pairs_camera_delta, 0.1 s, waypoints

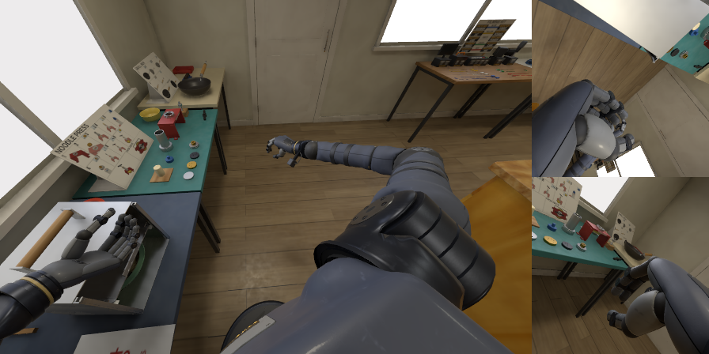R 31 -112 832, -39 31 87, -64 -77 -1, 20, tips 15 29 124, 24 65 125, 7 64 125, -10 40 66, -21 39 60. L -332 90 394, 24 -84 49, -5 -51 -86, 22, tips 15 -28 124, 21 -66 125, 4 -65 125, -13 -65 121, -27 -67 109. Base. Head -39 48. Camera 733, 0 -66 -75

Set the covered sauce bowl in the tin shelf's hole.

R: position x=+0 y=+0 z=-1 rotation rx=+0.2 ry=-0.3 rz=+0.0 thumb thumb_x=+0 thumb_y=-1 thumb_z=+0 index index_x=+0 index_y=+0 index_z=+0 middle middle_x=+0 middle_y=+0 middle_z=+0 ring ring_x=+0 ring_y=+0 ring_z=+0 little little_x=+0 little_y=+0 little_z=+0 | L: position x=+0 y=+0 z=-1 grip=+1 thumb thumb_x=+0 thumb_y=+0 thumb_z=+0 index index_x=+1 index_y=+0 index_z=+0 middle middle_x=+0 middle_y=+0 middle_z=+0 ring ring_x=+0 ring_y=+0 ring_z=+0 little little_x=+0 little_y=+0 little_z=+0 | base forward=+28 left=+3 turn_left=+10.9 | head pan=+0.3 tilt=+0.0
